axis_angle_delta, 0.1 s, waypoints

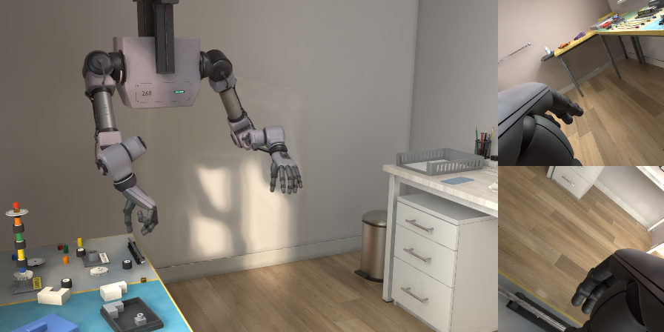R 518 -223 841, -1 -22 -97, 7 97 -22, 24, tips 15 27 125, 22 66 125, 5 66 125, -11 41 66, -27 38 59. L 402 307 869, 21 -17 -96, -97 4 -22, 96, tips 15 12 123, 26 -105 124, 5 -106 125, -16 -106 122, -40 -102 103. Base. Camera 2037 -574 1379, -88 41 -22, 42 91 0

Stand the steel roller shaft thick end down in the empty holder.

right position: 0.0 0.0 -0.6; rotation: 0.57 0.06 -0.82 0.3; gripper: 2.4; thumb: 0.0 0.0 0.0; index: 0.0 0.0 0.0; middle: 0.0 0.0 0.0; ring: 0.0 0.0 0.0; little: 0.0 0.0 0.0
left position: 0.0 0.0 -0.5; rotation: 0.53 0.84 -0.07 0.6
base: 0.0 0.0 0.0
